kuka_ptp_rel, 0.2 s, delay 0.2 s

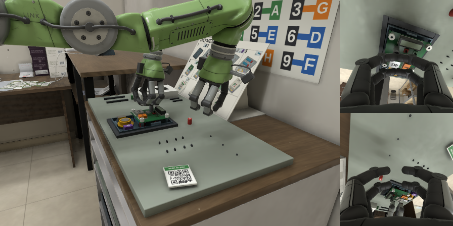R joints 6 22 52 30 134 142 -92, 593 -210 964, -11 16 -98, -84 -55 0, 21, tips 18 -19 130, 18 18 130, -18 19 131, -18 -19 131. L joints -25 5 68 27 136 138 -97, 480 -28 933, -19 -7 -98, 31 -95 0, 0, tips 18 7 130, 18 -5 131, -18 -6 131, -18 6 131. Torso joints 762. Base. Camera 272 -703 1184, 37 85 -36, 92 -40 1

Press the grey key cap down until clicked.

R: PTP_REL {A1 0.00, A2 0.35, A3 -0.38, A4 -0.11, A5 0.12, A6 -0.17, A7 0.12}
R: GRIP(20.7)
L: PTP_REL {A1 0.02, A2 0.24, A3 -1.13, A4 0.32, A5 0.68, A6 -0.97, A7 0.58}
L: GRIP(0.4)
L: SET_thumb({thumb_x 0.0, thumb_y -4.1, thumb_z -2.6})
L: SET_index({index_x 0.0, index_y 5.3, index_z -4.6})
L: SET_middle({middle_x 0.0, middle_y 6.0, middle_z -4.0})
L: SET_ring({ring_x 0.0, ring_y -6.7, ring_z -4.4})
